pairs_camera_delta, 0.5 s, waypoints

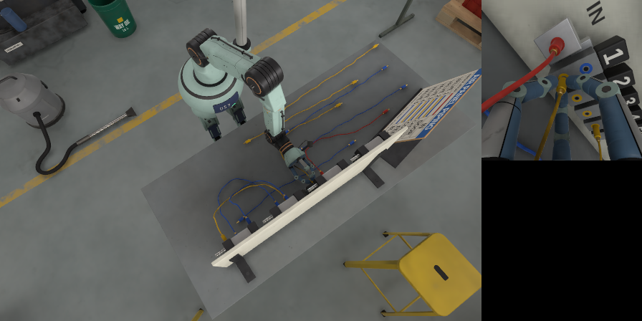R 295 76 1195, 57 78 -25, -73 34 -60, 13, tips 0 -14 146, 12 8 146, -12 7 147. Base. Camera 2083, -8 -36 -93

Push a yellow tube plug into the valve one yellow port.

position x=+4 y=+7 z=-5 grip=-13 thumb thumb_x=+0 thumb_y=+20 thumb_z=-10 index index_x=-23 index_y=-13 index_z=-15 middle middle_x=+25 middle_y=-14 middle_z=-17 | base forward=+0 left=+0 turn_left=+0.0
